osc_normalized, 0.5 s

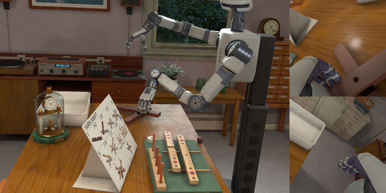R 626 -245 363, 0 0 -100, 100 0 0, 96, tips 15 -12 123, 21 106 124, 4 106 125, -13 107 122, -28 104 102. L 553 73 53, 0 -9 -100, -48 -88 8, 33, tips 14 -24 124, 21 -72 125, 4 -71 125, -12 -71 122, -28 -69 109. Base. Camera 509 1983 747, 2 -95 -30, -100 -4 5

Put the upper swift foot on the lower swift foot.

[0.000, 0.000, 0.000, 0.000, 0.000, 0.000, -1.00, 0.000, 0.000, 0.000, 0.000, 0.000, 0.000, 0.000, 0.000, 0.000, 0.000, 0.000, 0.000, 0.000, 0.000, 0.000, -0.016, -0.026, -0.058, -0.002, -0.043, 0.005, 0.62, 0.000, 0.000, 0.000, 0.000, 0.000, 0.000, 0.000, 0.000, 0.000, 0.000, 0.000, 0.000, 0.000, 0.000, 0.000, 0.000, 0.000, 0.000]
